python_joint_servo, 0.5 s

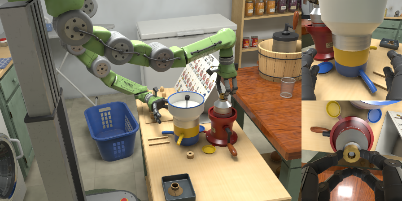R joints -16 54 2 44 140 118 58, 675 -26 232, 6 1 -100, -14 99 0, 25, tips 18 -21 146, 18 21 146, -18 6 142, -18 -6 142. L joints 25 -23 46 30 119 -99 -7, 437 91 100, 50 -86 -10, -87 -50 0, 126, tips 18 74 146, 18 -74 147, -18 -74 146, -18 74 147. Torso joints 771. Base. Camera 222 -1206 856, 8 88 -46, 99 -13 -7
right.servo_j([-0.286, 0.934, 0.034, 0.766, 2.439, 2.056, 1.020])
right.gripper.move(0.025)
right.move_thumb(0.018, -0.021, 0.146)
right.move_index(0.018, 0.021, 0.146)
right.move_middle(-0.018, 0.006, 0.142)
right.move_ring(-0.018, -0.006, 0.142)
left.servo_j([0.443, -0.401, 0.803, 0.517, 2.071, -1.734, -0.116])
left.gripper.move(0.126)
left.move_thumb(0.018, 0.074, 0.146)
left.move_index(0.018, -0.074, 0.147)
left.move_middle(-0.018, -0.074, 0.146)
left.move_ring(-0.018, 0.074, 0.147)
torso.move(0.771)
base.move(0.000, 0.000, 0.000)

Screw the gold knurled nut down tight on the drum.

right.servo_j([-0.283, 0.951, -0.010, 0.797, 2.340, 2.138, 2.136])
right.gripper.move(0.010)
right.move_thumb(0.018, -0.007, 0.141)
right.move_index(0.018, 0.000, 0.138)
right.move_middle(-0.018, 0.000, 0.139)
right.move_ring(-0.018, 0.000, 0.139)
left.move_index(0.018, -0.074, 0.146)
left.move_ring(-0.018, 0.074, 0.146)
